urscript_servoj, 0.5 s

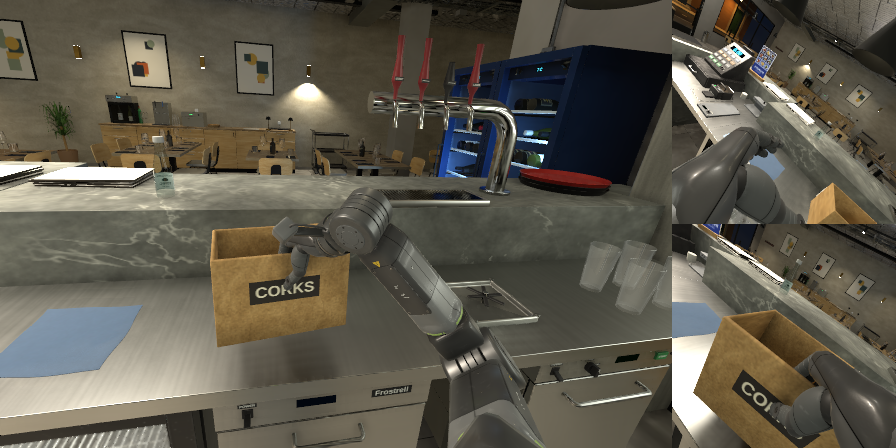R joints 21 66 24 124 -124 96 -138, 418 -455 1093, 28 4 -96, 88 -40 24, 1, tips 18 37 124, 21 55 126, 5 52 124, -12 49 121, -28 52 109. L joints 92 29 -25 120 66 -90 114, 408 35 1352, 18 -93 -31, -98 -18 -2, 96, tips 15 12 123, 21 -106 124, 4 -106 125, -13 -107 122, -28 -104 102. Torso joints 264. Camera 79 -80 1394, 51 -79 -35, -83 -56 5
servoj([0.3699, 1.1595, 0.4255, 2.1562, -2.1602, 1.6798, -2.4170]) # right
rq_move(251) # right
set_thumb([0.018, 0.037, 0.124]) # right
set_index([0.021, 0.055, 0.126]) # right
set_middle([0.005, 0.052, 0.124]) # right
set_ring([-0.012, 0.049, 0.121]) # right
set_little([-0.028, 0.052, 0.109]) # right
servoj([1.5999, 0.4980, -0.4450, 2.0921, 1.1575, -1.5667, 1.9824]) # left
rq_move(0) # left
set_thumb([0.015, 0.012, 0.123]) # left
set_index([0.021, -0.106, 0.124]) # left
set_middle([0.004, -0.106, 0.125]) # left
set_ring([-0.013, -0.107, 0.122]) # left
set_little([-0.028, -0.104, 0.102]) # left
set_torso([0.264])

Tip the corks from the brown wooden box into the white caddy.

servoj([0.6593, 1.3513, 0.1562, 2.0038, -2.0305, 1.5980, -2.3954]) # right
rq_move(255) # right
set_thumb([0.016, 0.073, 0.104]) # right
set_index([0.020, 0.034, 0.115]) # right
set_middle([0.005, 0.044, 0.120]) # right
set_ring([-0.012, 0.044, 0.119]) # right
set_little([-0.028, 0.051, 0.109]) # right
servoj([1.6013, 0.4987, -0.4439, 2.0918, 1.1591, -1.5679, 1.9822]) # left
